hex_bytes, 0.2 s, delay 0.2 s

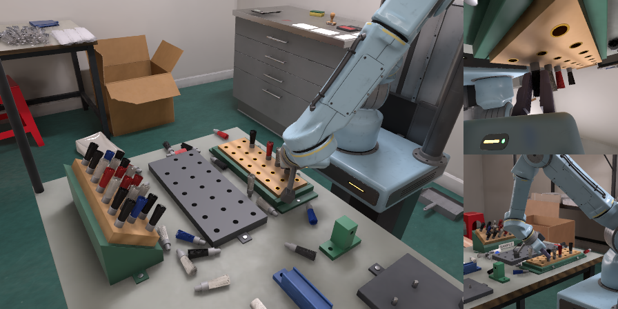R 146 449 674, -5 74 67, -100 -2 -5, 13. Base. Camera 1307, 2 53 85, 100 -3 0

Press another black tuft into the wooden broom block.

7FB80A7F6800800800A6C800800800
